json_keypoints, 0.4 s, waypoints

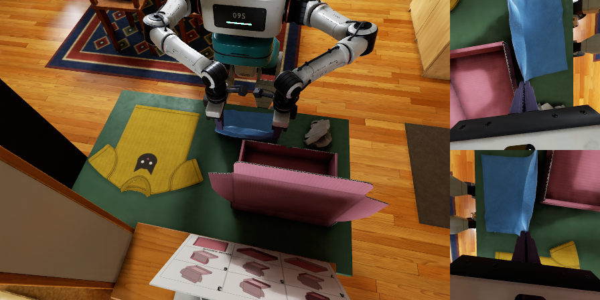R 527 2 91, 1 0 -100, 100 0 1, 3. L 524 214 91, -1 0 -100, -100 0 1, 3. Base. Camera 1058 180 903, -46 -15 -87, -22 97 -5
{"right": {"points": [526.6, 1.9, 211.1, 516.1, 1.6, 91.0, 538.7, 1.7, 91.1]}, "left": {"points": [524.3, 214.2, 210.8, 512.3, 214.3, 90.9, 535.0, 214.4, 90.8]}, "base": [0.0, 0.0, 0.000]}

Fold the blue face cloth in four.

{"right": {"points": [508.5, -4.8, 214.2, 496.1, -4.9, 94.2, 520.5, -3.9, 94.2]}, "left": {"points": [492.2, 210.4, 213.3, 479.7, 210.1, 93.4, 504.0, 211.1, 93.3]}}
